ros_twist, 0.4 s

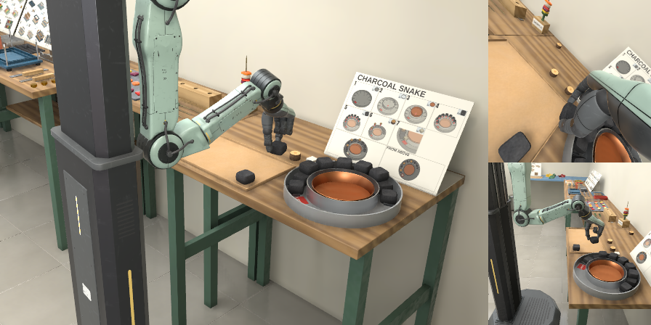R 483 37 111, 1 1 -100, 92 39 1, 26, tips 19 26 148, 20 87 150, 8 54 76, -13 52 67. Base. Camera -647 -1196 836, 57 70 -43, 78 -63 3

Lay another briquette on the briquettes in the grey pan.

twist: {linear: {x: -0.005, y: -0.198, z: -0.013}, angular: {x: 0.00, y: 0.00, z: 0.21}}
gripper: {position: 0.011}
thumb: {thumb_x: 0.000, thumb_y: 0.000, thumb_z: 0.000}
index: {index_x: 0.000, index_y: 0.000, index_z: 0.000}
middle: {middle_x: 0.000, middle_y: 0.000, middle_z: 0.000}
ring: {ring_x: 0.000, ring_y: 0.000, ring_z: 0.000}
cmd_vel: {linear: {x: 0.000, y: 0.000}, angular: {z: 0.000}}
